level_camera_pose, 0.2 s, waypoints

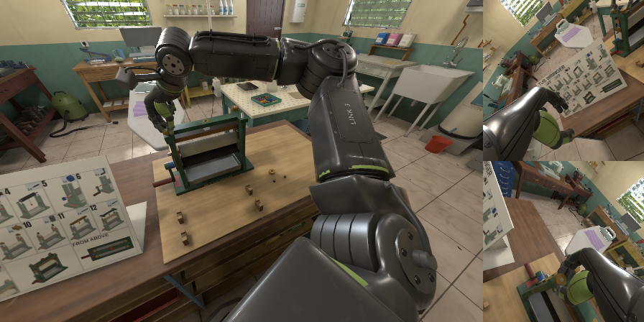R -221 249 417, 0 100 0, -83 0 56, 18, tips 16 30 123, 23 64 124, 5 63 123, -10 40 58, -21 40 53. L -466 187 -49, 1 100 0, 44 0 -90, 40, tips 14 -20 124, 24 -74 126, 7 -75 125, -10 -40 66, -22 -40 59. Base. Head -41 42. Camera 527, 0 67 74, 100 0 0
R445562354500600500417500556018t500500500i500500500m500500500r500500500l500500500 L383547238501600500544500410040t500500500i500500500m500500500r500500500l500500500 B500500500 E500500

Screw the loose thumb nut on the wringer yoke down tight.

R446562354500600499419500559003t503532486i498486495m500487495r500501498l500501499 L383547238500600500544500410040l500500499
